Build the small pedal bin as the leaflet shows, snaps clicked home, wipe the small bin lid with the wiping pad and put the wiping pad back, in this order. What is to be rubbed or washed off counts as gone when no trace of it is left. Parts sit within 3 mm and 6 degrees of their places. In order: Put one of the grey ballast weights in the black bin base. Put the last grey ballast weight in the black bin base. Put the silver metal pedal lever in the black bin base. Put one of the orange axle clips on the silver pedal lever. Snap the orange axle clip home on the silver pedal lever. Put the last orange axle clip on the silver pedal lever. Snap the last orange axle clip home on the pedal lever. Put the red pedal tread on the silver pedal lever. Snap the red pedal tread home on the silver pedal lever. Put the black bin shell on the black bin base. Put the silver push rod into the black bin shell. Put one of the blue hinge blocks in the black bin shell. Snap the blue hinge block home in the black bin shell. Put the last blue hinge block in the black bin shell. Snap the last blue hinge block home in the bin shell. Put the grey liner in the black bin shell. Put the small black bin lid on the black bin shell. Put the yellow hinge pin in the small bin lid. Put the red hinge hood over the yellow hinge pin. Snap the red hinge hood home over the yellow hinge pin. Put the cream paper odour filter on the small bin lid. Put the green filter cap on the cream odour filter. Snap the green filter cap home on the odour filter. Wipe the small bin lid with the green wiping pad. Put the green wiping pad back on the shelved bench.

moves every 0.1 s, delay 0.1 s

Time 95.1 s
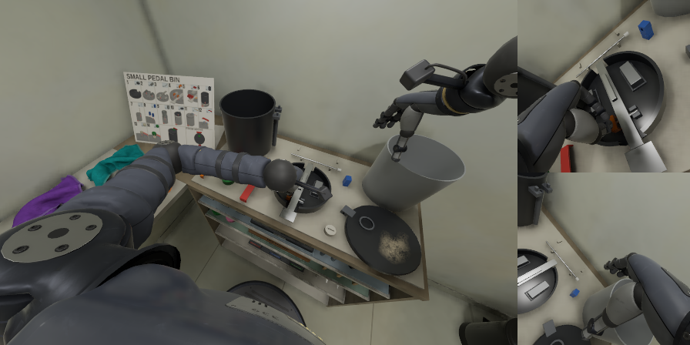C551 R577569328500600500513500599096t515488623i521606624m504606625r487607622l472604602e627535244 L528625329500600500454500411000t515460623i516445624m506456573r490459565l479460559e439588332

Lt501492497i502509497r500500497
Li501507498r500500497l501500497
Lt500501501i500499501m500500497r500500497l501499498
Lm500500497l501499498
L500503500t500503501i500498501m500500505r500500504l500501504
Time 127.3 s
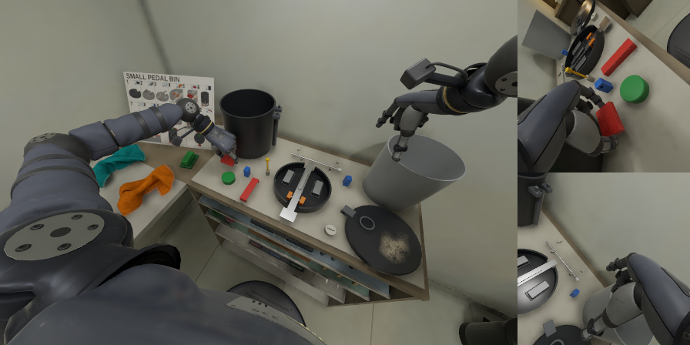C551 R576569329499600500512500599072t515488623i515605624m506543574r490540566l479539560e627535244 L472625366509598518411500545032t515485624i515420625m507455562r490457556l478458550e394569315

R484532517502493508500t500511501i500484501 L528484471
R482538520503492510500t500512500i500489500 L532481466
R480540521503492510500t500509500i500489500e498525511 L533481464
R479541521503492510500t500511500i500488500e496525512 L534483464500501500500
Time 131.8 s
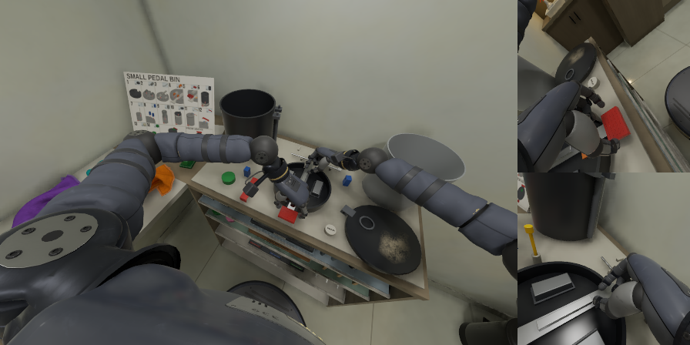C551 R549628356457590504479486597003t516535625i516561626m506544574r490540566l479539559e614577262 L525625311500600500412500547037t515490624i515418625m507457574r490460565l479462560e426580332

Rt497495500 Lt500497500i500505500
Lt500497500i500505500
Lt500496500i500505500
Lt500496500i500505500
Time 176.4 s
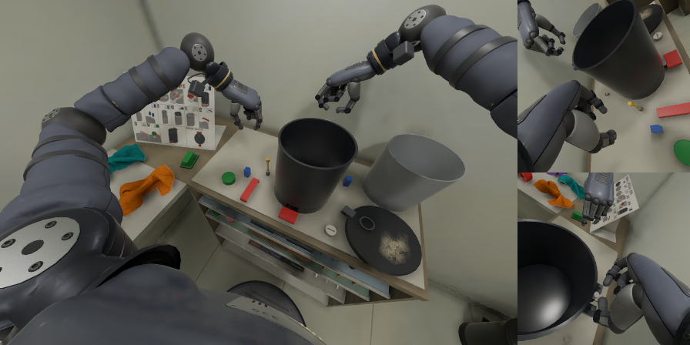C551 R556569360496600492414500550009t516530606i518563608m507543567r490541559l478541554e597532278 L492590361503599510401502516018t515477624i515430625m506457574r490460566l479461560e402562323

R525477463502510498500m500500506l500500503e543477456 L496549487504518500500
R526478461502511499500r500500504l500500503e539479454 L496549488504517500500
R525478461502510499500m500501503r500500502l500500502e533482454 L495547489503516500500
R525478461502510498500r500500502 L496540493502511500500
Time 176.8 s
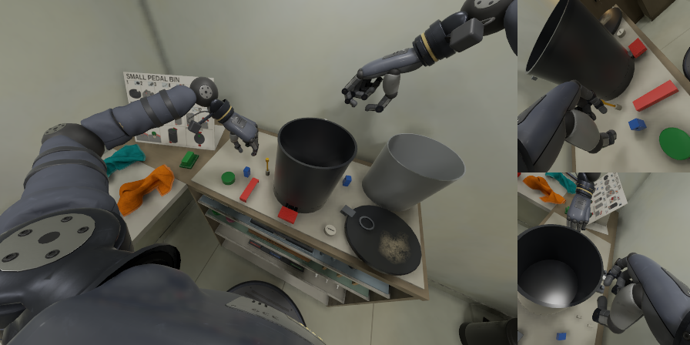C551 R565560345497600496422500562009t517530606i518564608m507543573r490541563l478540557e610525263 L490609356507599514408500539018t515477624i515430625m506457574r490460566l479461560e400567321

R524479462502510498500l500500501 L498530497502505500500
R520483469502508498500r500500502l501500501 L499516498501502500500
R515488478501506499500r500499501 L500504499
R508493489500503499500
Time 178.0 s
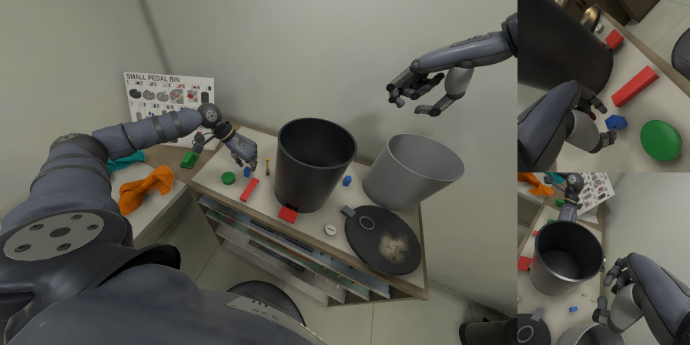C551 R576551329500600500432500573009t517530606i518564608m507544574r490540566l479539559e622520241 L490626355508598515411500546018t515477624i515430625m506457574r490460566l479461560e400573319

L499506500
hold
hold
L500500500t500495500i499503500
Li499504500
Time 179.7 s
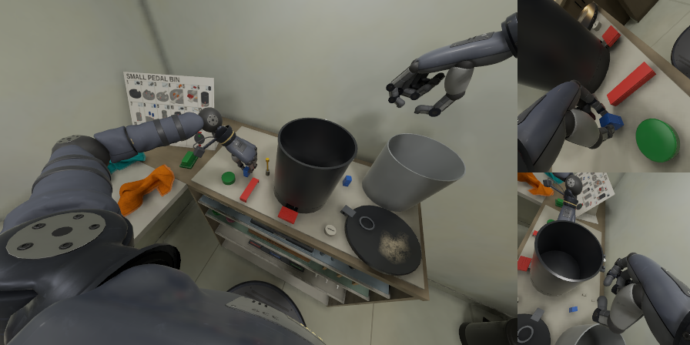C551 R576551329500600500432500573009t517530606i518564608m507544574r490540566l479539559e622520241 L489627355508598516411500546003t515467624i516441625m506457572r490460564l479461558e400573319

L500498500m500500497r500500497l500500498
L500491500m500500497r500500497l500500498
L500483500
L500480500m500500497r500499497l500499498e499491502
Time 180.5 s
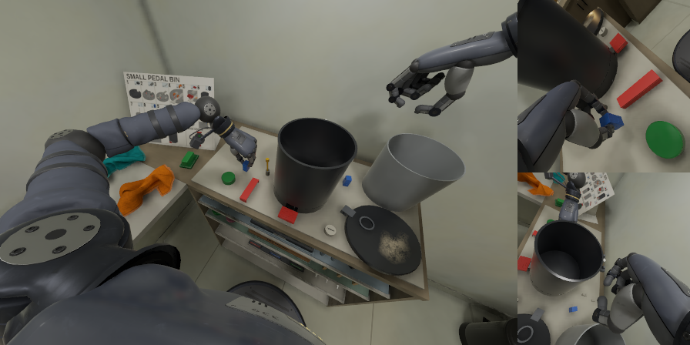C551 R576551329500600500432500573009t517530606i518564608m507544574r490540566l479539559e622519241 L489618355508598516411500546003t515467624i517441625m506456565r490459558l479460553e399570320

Lm500499498l500499499
L501498501
L507489506499500499500r500498499
L514478511498500499500
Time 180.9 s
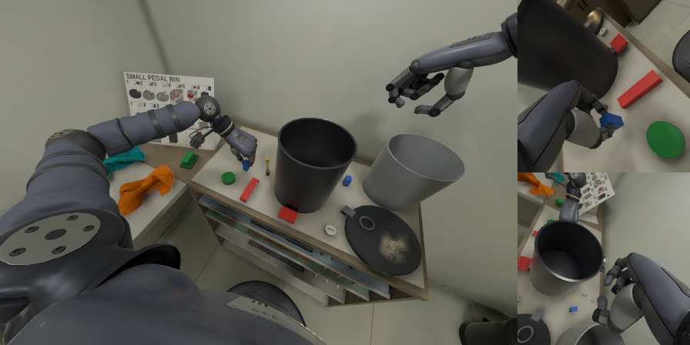C551 R576551329500600500432500573009t517530606i518564608m507544574r490540566l479539559e622519241 L490618355508599515411500546004t515467624i517441625m506455563r490458556l478458551e399570320

L519470516497500499500
L523464519496499498500
L524462520496499498500
L524461519496499498500
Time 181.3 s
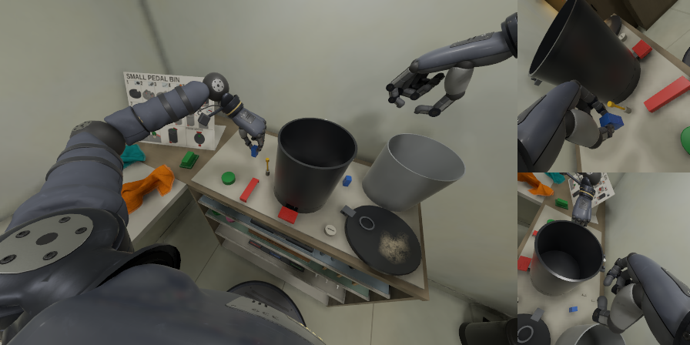C551 R576551329500600500432500573009t517530606i518564608m507544574r490540566l479539559e622519241 L499604362510599510411505545004t515467624i517441625m506455563r490457556l478458551e408569327

L526463519496499498500
L529465518496500498500e537485518
L532467517496500498500e539484516
L535470516497499499500e542483514
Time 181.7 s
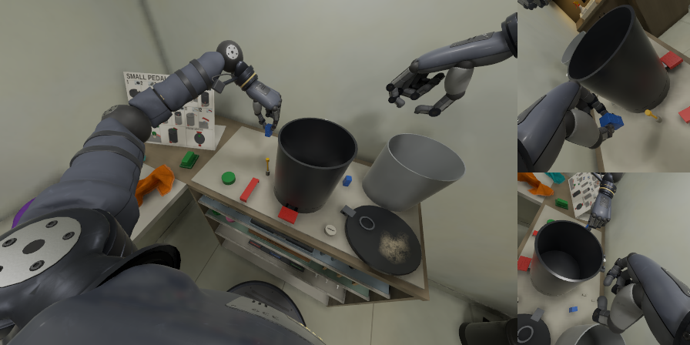C551 R576551329500600500432500573009t517530606i518564608m507544574r490540566l479539559e622519241 L513585371514599503411511544004t515467624i517441625m506455562r490457556l478458551e428562337

L538474514497499499500
L541476513497499498500
L542477508496499497500
L542477502496499498500t503482494
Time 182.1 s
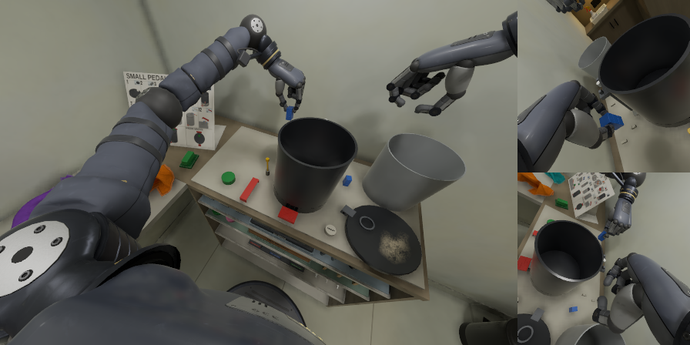C551 R576551329500600500432500573009t517530606i518564608m507544574r490540566l479539559e622519241 L529575376516599498411515542004t515467624i517441625m506455562r490457556l478458551e444557340

L539477493497499498500
L534478485497499498500
L522492485497500498500
L511507489e500505500
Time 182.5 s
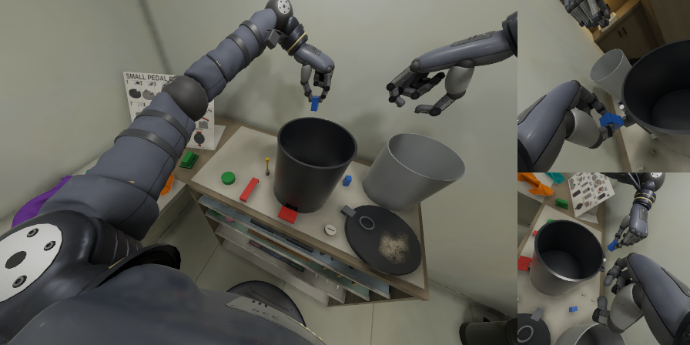C551 R576551329500600500432500573009t517530606i518564608m507544574r490540566l479539559e622519241 L545566372518598492411520540003t516467624i516441625m506455562r490457556l478458551e460551340

L504509495
hold
hold
hold
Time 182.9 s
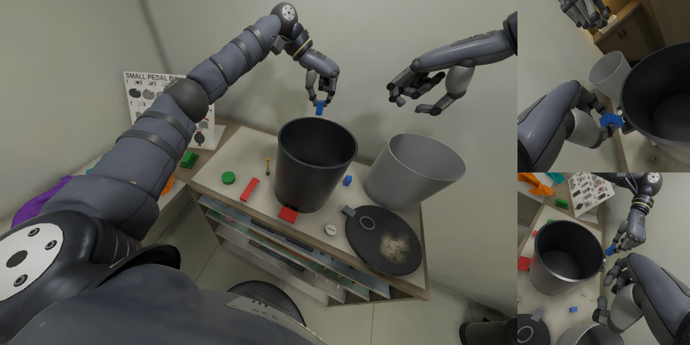C551 R576551329500600500432500573009t517530606i518564608m507544574r490540566l479539559e622519240 L547569370519598491411521540003t516467624i516441625m506455562r490457556l478458551e461552339

hold
hold
L499505500
L499509500
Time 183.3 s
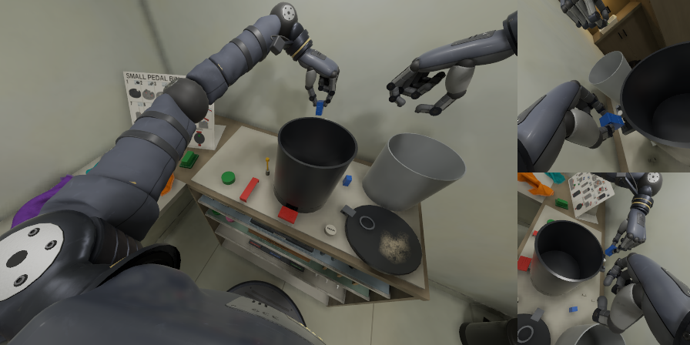C551 R576550329500600500432500573009t517530606i518564608m507544574r490540566l479539559e622519241 L547569370519598491411521540003t516467624i516441625m506455562r490457556l478458551e461552340

L499508500
L500505499
L501502498
L501500498
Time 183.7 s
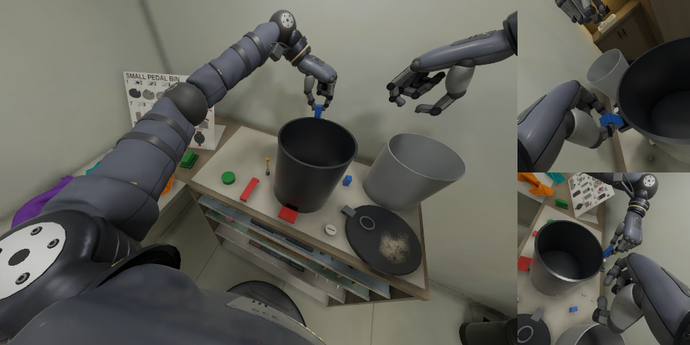C551 R576551329500600500432500573009t517530606i518564608m507544574r490540566l479539559e622519241 L547572370519598491411521540003t516467624i516441625m506455562r490457556l478458551e460554340

L501500497
L501501497
L501501496504501501500
L501502496508501502500
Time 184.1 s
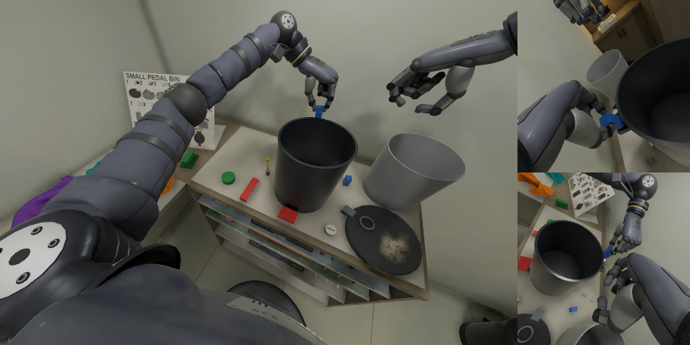C551 R576551329500600500432500573009t517530606i518564608m507544574r490540566l479539559e622519241 L547572369519598492411521541003t516467624i516441625m506455562r490457556l478458551e459554340

L501502496509500503500
L501502496509500503500
L501501497508500502500
L501501498507500502500
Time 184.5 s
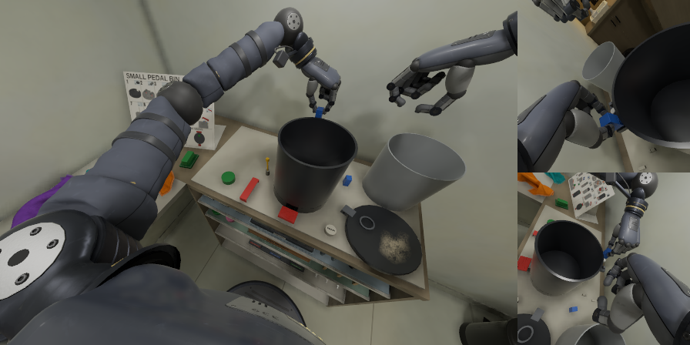C551 R576551329500600500432500573009t517530606i518564608m507544574r490540566l479539559e622519241 L547573368515599506411511543003t516467624i516441625m506455562r490457556l478458551e457554340

L500503498506500502500
L500504498504500501500
L500503499502500500500
L500501500
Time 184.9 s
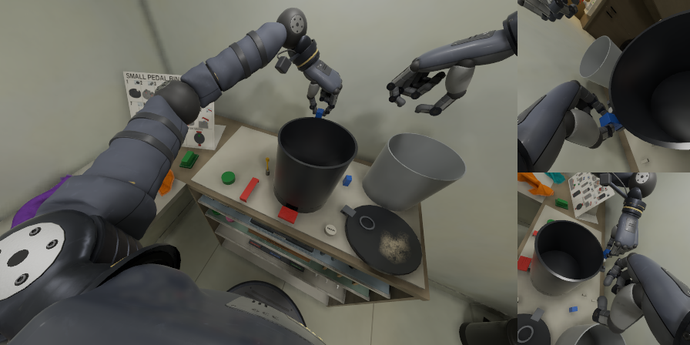C551 R576551329500600500432500573009t517530606i518564608m507544574r490540566l479539559e622519241 L548574367513598513410506544003t516467624i516441625m506455562r490457556l478458551e455553340

hold
hold
Lt502491497i501508497
Lt501500500i500501500
Lt500502500i500499500
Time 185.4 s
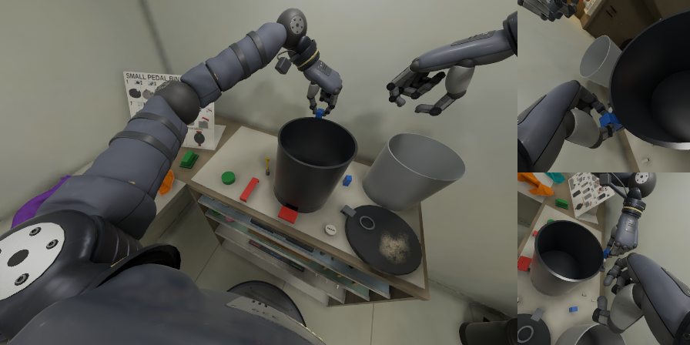C551 R576551329500600500432500573009t517530606i518564608m507544574r490540566l479539559e622519241 L548574367513598514410506544004t516467624i516440625m506455562r490457556l478458551e455553340

Lt500503500i500498500
Lt500504500i500497500
Li500496500
Li500496500m500500502r500501501l500501501
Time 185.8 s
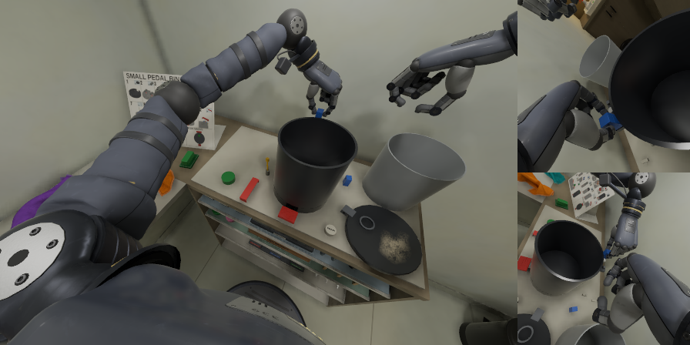C551 R576551329500600500432500573009t517530606i518564608m507544574r490540566l479539559e622519241 L548575367513598513410506544009t516471624i516437625m506455562r490457556l478458551e455553340

Lt499502500i499497500m500501506r500501502l500500503
Li499498500m500501508r500502506l500501503
Lm500501507r500501504l501502506
L500494500m500500505r500501507
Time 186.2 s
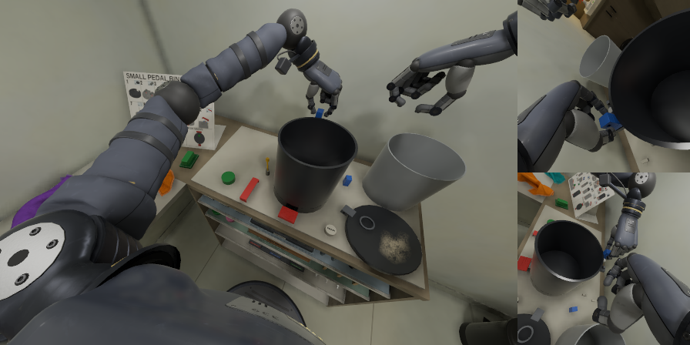C551 R576550329500600500432500573009t517530606i518564608m507544574r490540566l479539559e622519241 L548575367513598514410506544013t515473624i516433625m506457569r490459559l478459554e455553340

L500485500m500501503r500501505l500500503
L505482498498500503500t500509501i500491500m500500502r500501504l500500502
L513488495494500507500t500510501i500490500m500500502e526482496
L519496493491500508500r500500501
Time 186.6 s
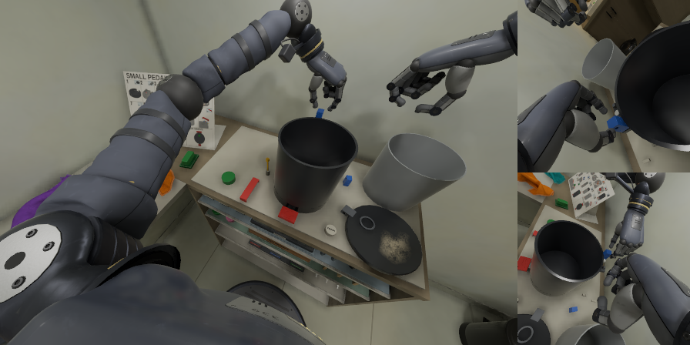C551 R576550329500600500432500573009t517530606i518564608m507544574r490540566l479539559e622519241 L549569367510599511410504544018t515477624i515429625m507457573r490460565l478460558e458550340

L519499494491500508500l501500501
L513501496494500506500
L505500498498500503500
L500502499
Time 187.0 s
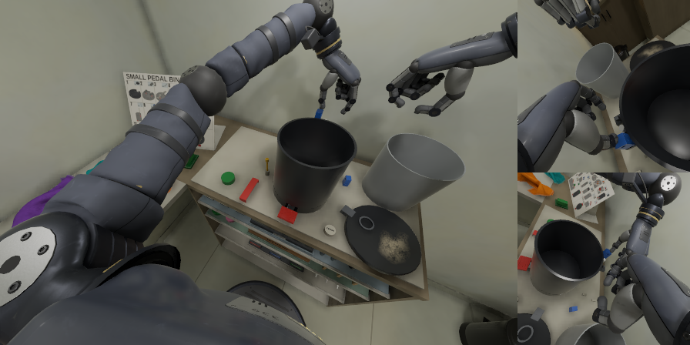C551 R576551329500600500432500573009t517530606i518564608m507544574r490540566l479539559e622519241 L555569364499600500410500544027t515483625i515423625m507457574r490460566l479461559e472545337

L499506499
L500510500
L502511500
L502515500
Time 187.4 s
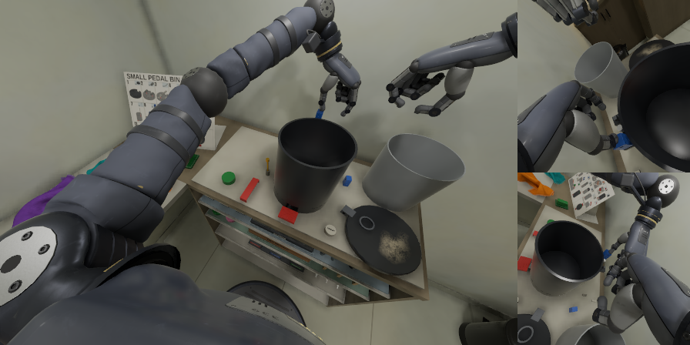C551 R576551329500600500432500573009t517530606i518564608m507544574r490540566l479539559e622519241 L556571364499600500410499544028t515483625i515423625m507457574r490460566l479461559e473546337

L502519501
L501521502
hold
L501520504t504496500
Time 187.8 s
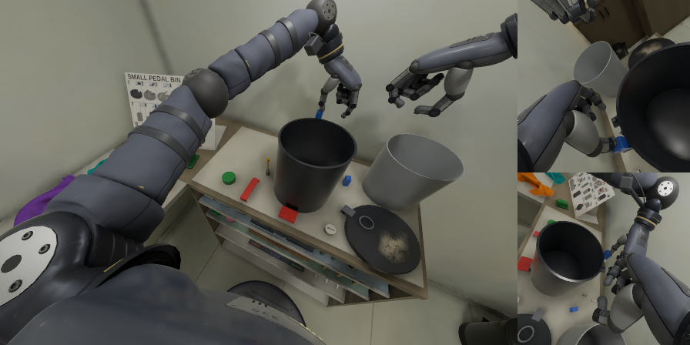C551 R576551329500600500432500573009t517530606i518564608m507544574r490540566l479539559e623519242 L556571364498600502410498544031t511486624i515423625m507457574r490460566l479461559e474546338

Lt505496500
L500514504t506495500
L499503505t506494501
L499492505t506494501
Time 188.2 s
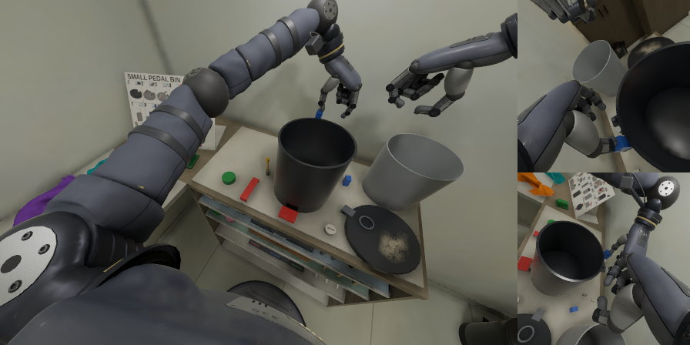C551 R576551329500600500432500573009t517530606i518564608m507544574r490540566l479539559e622519241 L556571364497600502410497544030t513485624i515423625m507457574r490460566l479461559e474546338

L499483502t505495501
L498482499t499500500
L498490498t498502500
Lt497503500
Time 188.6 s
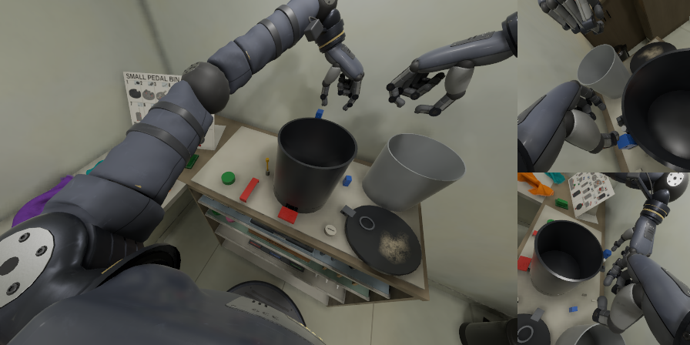C551 R576551329500600500432500573009t517530606i518564608m507544574r490540566l479539559e622519241 L555566364499600500410499544025t517481625i515423625m507457574r490460566l479461559e474543336

hold
hold
hold
hold
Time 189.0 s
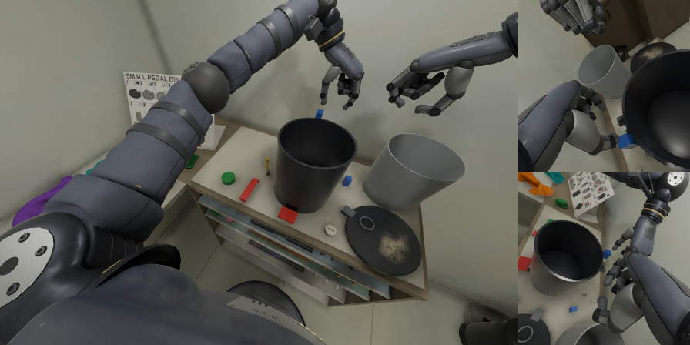C551 R576551329500600500432500573009t517530606i518564608m507544574r490540566l479539559e622519240 L555566364499600500410499544028t515483625i515423625m507457574r490460566l479461559e474543336

hold
L500500499
hold
L500500500
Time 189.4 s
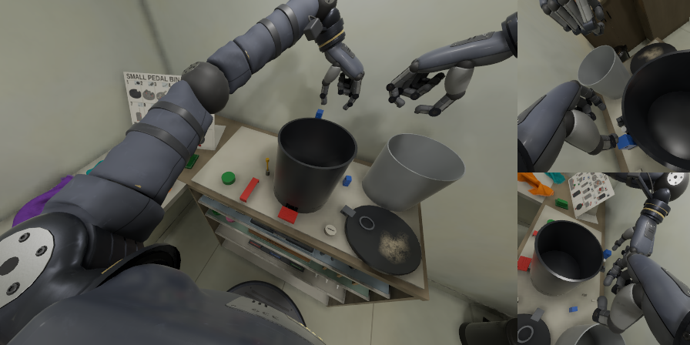C551 R576551329500600500432500573009t517530606i518564608m507544574r490540566l479539559e622519241 L555566364499600500410499544028t515483625i515423625m507457574r490460566l479461559e474543336

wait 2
Rt501498505i499504506
Rt501487514i497517515
Rt501474518i497532516
Rt499465513i499536509
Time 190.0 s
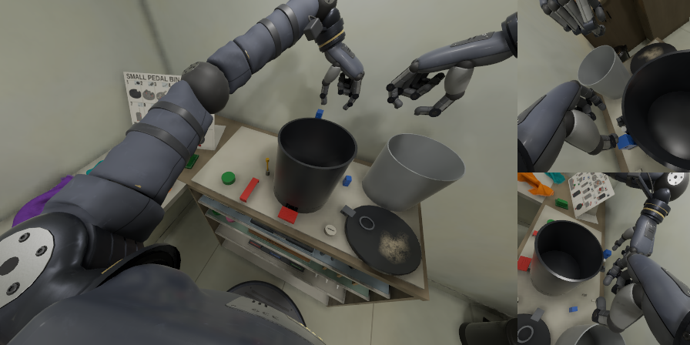C551 R576551329500600500432500573015t518527612i516569615m507544574r490540566l479539559e622519241 L555566364499600500410499544028t515483625i515423625m507457574r490460566l479461559e474543336

Rt499470504
Rt497482499
hold
hold
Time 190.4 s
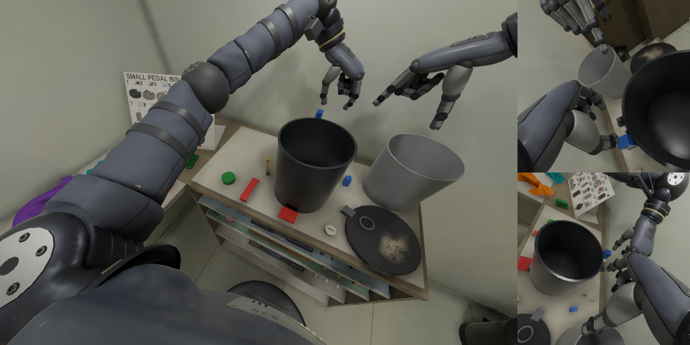C551 R576551329500600500432500573070t517490624i515605624m507544574r490540566l479539559e622519241 L555566364499600500410499544028t515483625i515423625m507457574r490460566l479461559e474543336

R505511492t500505501i500496501 L491494500500498500500e487496502
R511524484t500513501i500489501 L479490499500496500500
R515533478t500515501i500489501 L464495498500493500500
R517538474t500513500i500487500e517520471 L453503498500490500500
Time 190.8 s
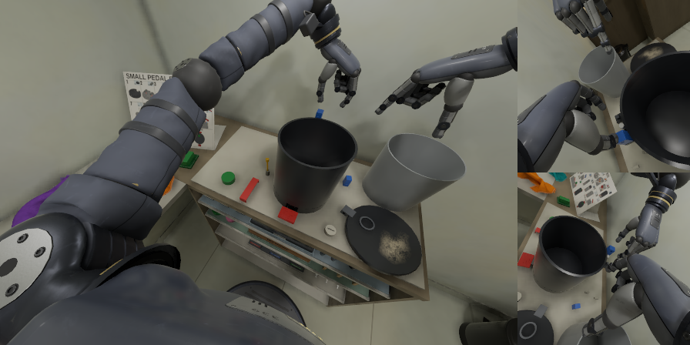C551 R579556325500600500432500573064t515493624i515600625m507544574r490540566l479539559e625522237 L551563364499600500409499541028t515483625i515423625m507457574r490460566l479461559e468542337

R518541473t500511500i500487500e516521468 L447507499500489500500
R517541475t500513500i500487500e513521472 L447508499499490500500
R515541481503498498500t500514500i500487500e510521476 L448507498499490500500
R512540489506495496500t500512500i500488500e508520481 L451507498500490500500
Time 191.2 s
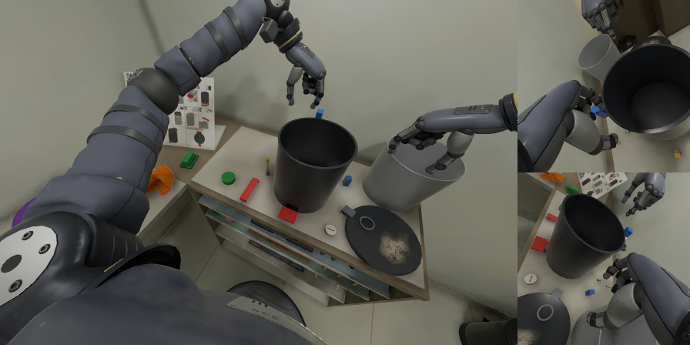C551 R587574314500600500432500573039t515510624i515584625m507544574r490540566l479539559e632531224 L529566363499600500404499526028t515483625i515423625m507457574r490460566l479461559e442548340

R504534503509493495500t500509500i500493500e504514495 L459506498500492500500
R497527515511491493500t500505499i500492499m500500499 L469505499499494500500
R494523520513490492500t500499500i500498500m499500500 L483503500499496501500
R494522521513490492500t500503499i500496499 L495501501500499501500
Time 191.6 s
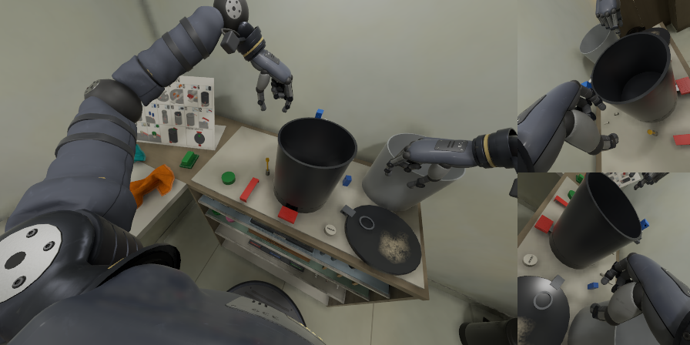C551 R589589315507599514425497566021t515522624i515572625m507544574r490540566l479539559e634538221 L510568363500600500401500513028t515483625i515423625m507457574r490460566l479461559e423551336

R495521521513490492500t501516496i502485496m500500498r500501498l500500498
R496521521513490493500t500504500i500497500m500500501r499500500l501500500
R494521521513490493500t501512498i501489498m500500498r500501498l500500499
R494522521513490492500t499492502i498509502m500500502r500500502l500500501
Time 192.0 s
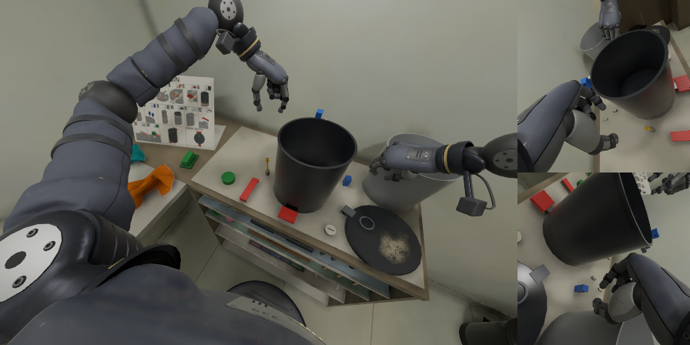C551 R587598325515593534415495552006t516532622i516561623m506543573r490540565l479539558e633542227 L509568363499600500401499513028t515483625i515423625m507457574r490460566l479461559e422551335

R494522521513490492500r500500501l500500501 L500500500
R495522520513490493500t499491502i499509502e497513515
R495523520514490493500e496513516
R496524519513491493500
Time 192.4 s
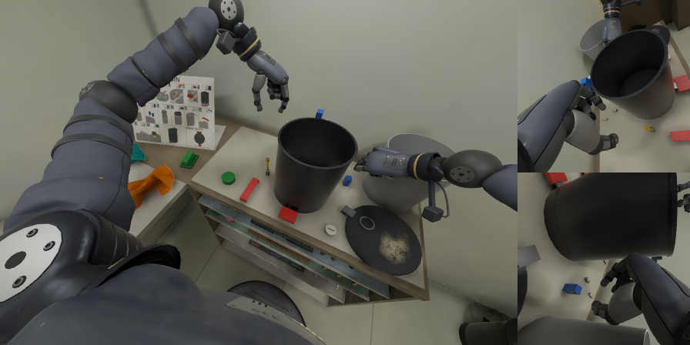C551 R584609337519580557407497535018t515524624i515570625m506543574r490540566l479539560e632549235 L509568363499600500401499513028t515483625i515423625m507457574r490460566l479461559e422551335

R497525514509493494500
R498524509506495496500
R499515504
R500505500
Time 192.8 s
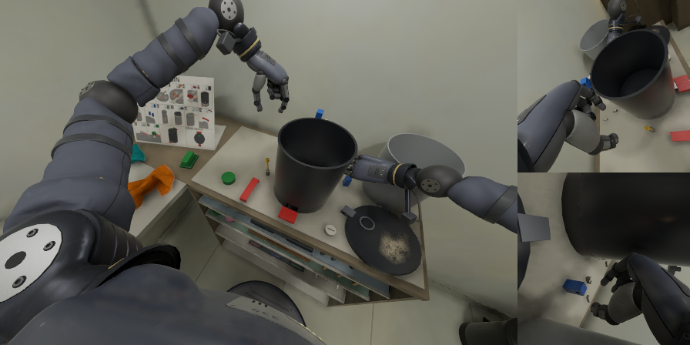C551 R583618342519571568403500526019t515523625i515570625m506543574r490540566l479539560e631555239 L509569362499600500401499513028t515483625i515423625m507457574r490460566l479461559e422551335

hold
hold
R500509500
R500519501
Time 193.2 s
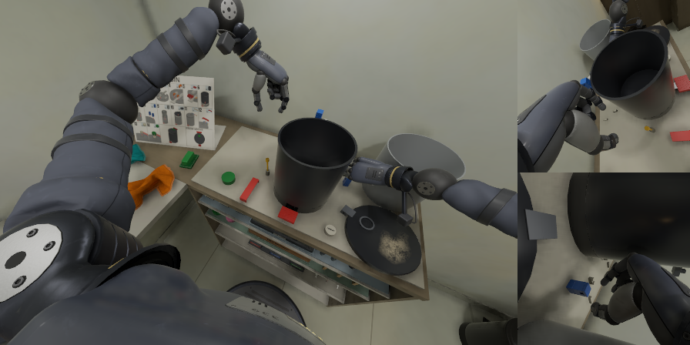C551 R583620343518571568403500526019t515523625i515570625m506543574r490540566l479539560e631556239 L509568363499600500401499513028t515483625i515423625m507457574r490460566l479461559e422551335

R499518501
R500512500
R500507499
R500502499
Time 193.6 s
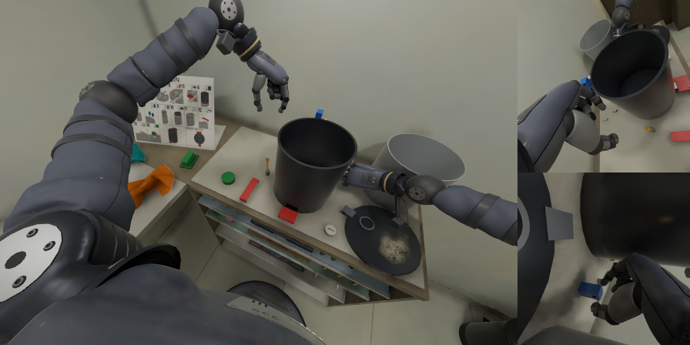C551 R583627343518571568403500526019t515523625i515570625m506543574r490540566l479539560e630560241 L509569362499600500401499513028t515483625i515423625m507457574r490460566l479461559e422551335

hold
Rt501506500i500496500
Rt501507500i500495500
Rt500507500
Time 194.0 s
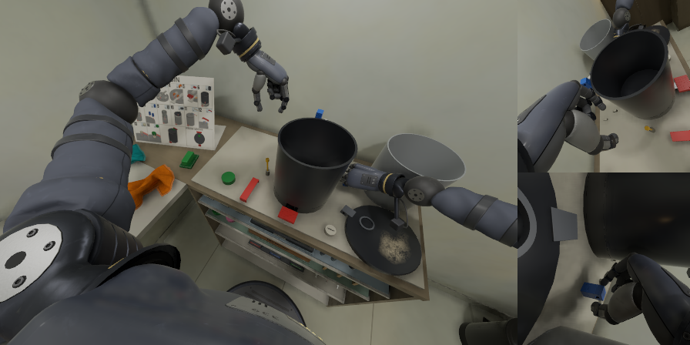C551 R583627343518571568403500526014t515527625i515568625m506543574r490540566l479539560e630560241 L509568363499600500401499513028t515483625i515423625m507457574r490460566l479461559e422551335

Rt500506500i500495500
Rt500505500i500495500
Rt500505500i500495500
Rt499505500i500494500
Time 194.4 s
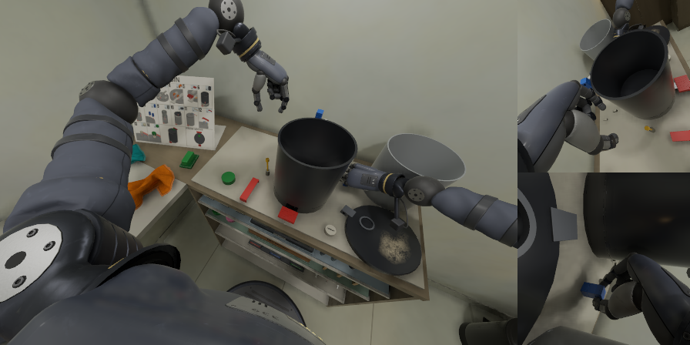C551 R583627343518571568403500526006t515533625i515564626m506543574r490540566l479539560e630560241 L509568363499600500401499513028t515483625i515423625m507457574r490460566l479461559e422551335

Rt500507498i501493498m500500499
Rt501513495i502487495m500500497r500500497l501500498
Rt502519492i503482492
Ri503483494m500500497r500500497l501500497
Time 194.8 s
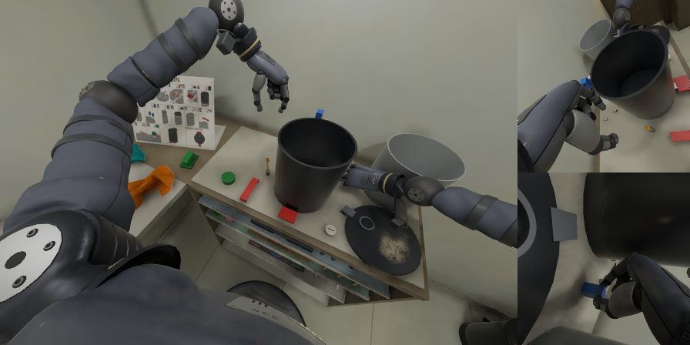C551 R583627343518571568403500526004t515534625i515561625m506544573r490540564l479539559e630560241 L509568363499600500401499513028t515483625i515423625m507457574r490460566l479461559e422551335

Rt502516494i503485495m500500497r500500497l501500497
R500498500t501510497i501491498m500500497r500500497
R500491500t501507498i501492498m500500497r500500497l500500498e501492499
R500483500m500500497r500500497l500500498e501489499
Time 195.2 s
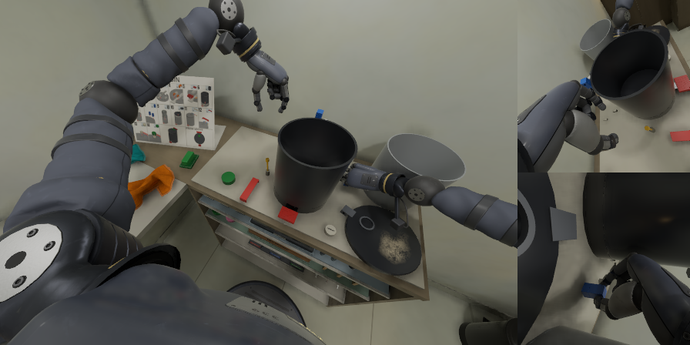C551 R583627343518571568403500526003t515535624i516562626m506544569r490540561l479539555e630560241 L509568363499600500401499513028t515483625i515423625m507457574r490460566l479461559e422551335

R500480500m500500497l500500498e502491496
R500482500m500500497r500501497l500501498e501492498
R499490500
Rm500500497l500501499
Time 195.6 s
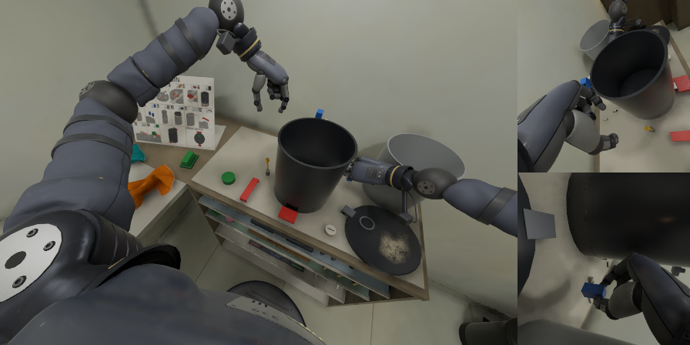C551 R583619343518571568403500526004t515535624i516562626m507544566r490540558l479540553e631556240 L509568363499600500401499513028t515483625i515423625m507457574r490460566l479461559e422551335

R500500500
Rm500501498r499501499l500501499
R500497499
R500486494500501502500
